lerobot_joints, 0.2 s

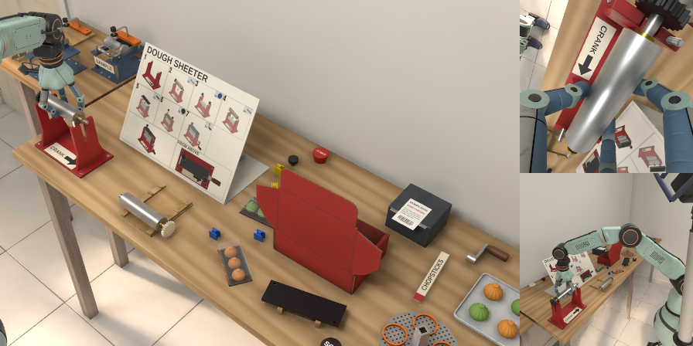R joints -32 40 66 -4 68 30, 519 326 1008, 0 0 -100, 100 6 0, 51, tips 0 -28 146, 30 21 150, -29 21 150. Torso joints 282. Base. Camera -99 -1036 2076, 52 51 -69, 70 -71 0
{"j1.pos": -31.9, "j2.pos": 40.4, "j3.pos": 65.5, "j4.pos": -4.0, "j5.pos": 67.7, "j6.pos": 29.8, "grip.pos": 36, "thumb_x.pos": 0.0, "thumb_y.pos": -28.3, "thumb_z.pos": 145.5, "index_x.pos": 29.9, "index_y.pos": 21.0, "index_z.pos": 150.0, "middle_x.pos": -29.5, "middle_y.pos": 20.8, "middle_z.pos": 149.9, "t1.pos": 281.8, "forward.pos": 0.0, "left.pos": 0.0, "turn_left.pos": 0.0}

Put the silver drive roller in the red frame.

{"j1.pos": -32.0, "j2.pos": 40.7, "j3.pos": 65.5, "j4.pos": -4.0, "j5.pos": 67.5, "j6.pos": 29.9, "grip.pos": 26, "thumb_x.pos": 0.0, "thumb_y.pos": -15.7, "thumb_z.pos": 140.9, "index_x.pos": 28.7, "index_y.pos": 13.8, "index_z.pos": 149.1, "middle_x.pos": -28.3, "middle_y.pos": 14.0, "middle_z.pos": 149.2, "t1.pos": 281.9, "forward.pos": 0.0, "left.pos": 0.0, "turn_left.pos": 0.0}
